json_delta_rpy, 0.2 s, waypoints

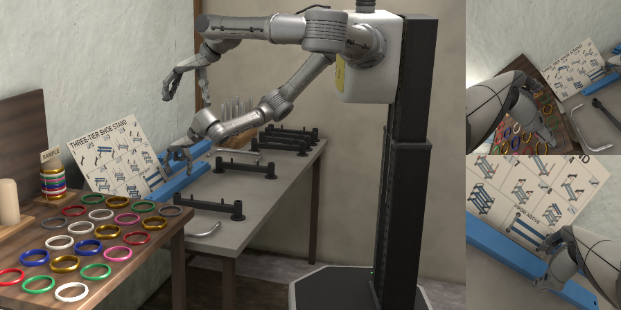R 695 -77 66, 0 0 -100, 95 -32 0, 61, tips 12 12 134, 25 89 136, 7 90 135, -11 44 71. L 595 322 433, 7 -2 -100, -97 25 -7, 104, tips 9 10 133, 25 -112 135, 6 -113 135, -11 -113 131. Base. Camera 355 2009 809, 6 -95 -31, -100 -7 0

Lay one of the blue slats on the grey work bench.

{"right": {"position": {"x": 0.3, "y": 0.3, "z": -23.0}, "rotation": {"roll": 0.1, "pitch": -0.2, "yaw": 0.0}, "thumb": {"thumb_x": -0.4, "thumb_y": -0.1, "thumb_z": 0.0}, "index": {"index_x": 0.0, "index_y": 0.1, "index_z": 0.0}, "middle": {"middle_x": 0.0, "middle_y": 0.1, "middle_z": 0.0}, "ring": {"ring_x": 0.0, "ring_y": 0.0, "ring_z": 0.1}}, "left": {"position": {"x": 0.3, "y": 0.0, "z": -0.1}}, "base": {"forward": 0.1, "left": 0.0, "turn_left": 0.0}}
